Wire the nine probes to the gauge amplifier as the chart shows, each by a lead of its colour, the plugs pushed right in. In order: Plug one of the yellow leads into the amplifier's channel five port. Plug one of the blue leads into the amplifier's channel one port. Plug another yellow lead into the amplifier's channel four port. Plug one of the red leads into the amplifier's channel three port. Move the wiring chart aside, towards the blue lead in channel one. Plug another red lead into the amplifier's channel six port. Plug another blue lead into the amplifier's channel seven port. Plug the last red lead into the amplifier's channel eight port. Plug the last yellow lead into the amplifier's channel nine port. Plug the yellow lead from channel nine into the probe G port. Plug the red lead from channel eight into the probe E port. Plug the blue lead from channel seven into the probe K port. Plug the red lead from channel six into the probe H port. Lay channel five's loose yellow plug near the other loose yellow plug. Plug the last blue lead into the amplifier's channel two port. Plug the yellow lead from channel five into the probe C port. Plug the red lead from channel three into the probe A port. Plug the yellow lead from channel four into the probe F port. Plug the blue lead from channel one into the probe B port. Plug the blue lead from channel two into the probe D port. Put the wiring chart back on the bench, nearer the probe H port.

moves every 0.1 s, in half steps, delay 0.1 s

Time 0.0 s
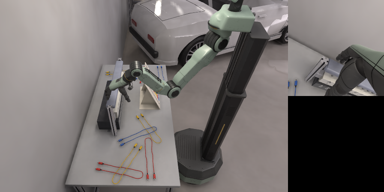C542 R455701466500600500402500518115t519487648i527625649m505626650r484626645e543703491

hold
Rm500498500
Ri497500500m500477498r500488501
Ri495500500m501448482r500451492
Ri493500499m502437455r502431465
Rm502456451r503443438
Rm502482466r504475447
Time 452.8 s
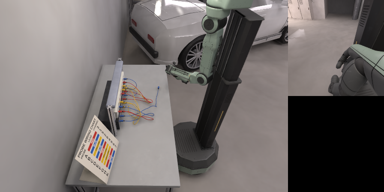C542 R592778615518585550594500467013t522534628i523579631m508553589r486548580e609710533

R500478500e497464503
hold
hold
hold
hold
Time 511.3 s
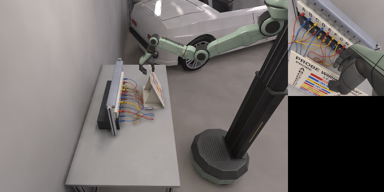C542 R505712559534594500406534501042t519526648i527587650m505587650r484587646e596662539

R474426499
R478434500
R482450500
R488470499
R494484499
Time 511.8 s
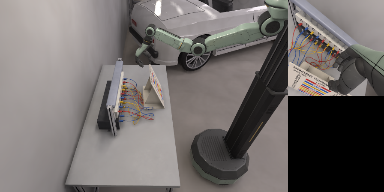C542 R498695558534594500406534501042t519526648i527587650m505587650r484587646e588651540

hold
hold
hold
R500498500
hold
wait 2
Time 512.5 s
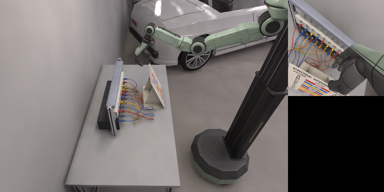C542 R498693558534594500406534501042t519526648i527587650m505587650r484587646e587649540

hold
hold
hold
hold
hold
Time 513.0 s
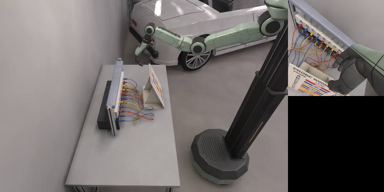C542 R498693558534594500406534501042t519526648i527587650m505587650r484587646e587649540

hold
hold
hold
hold
hold
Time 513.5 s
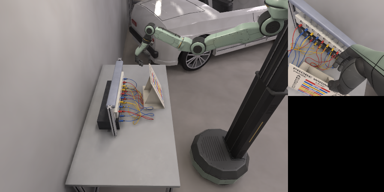C542 R498693558534594500406534501042t519526648i527587650m505587650r484587646e587649540

done
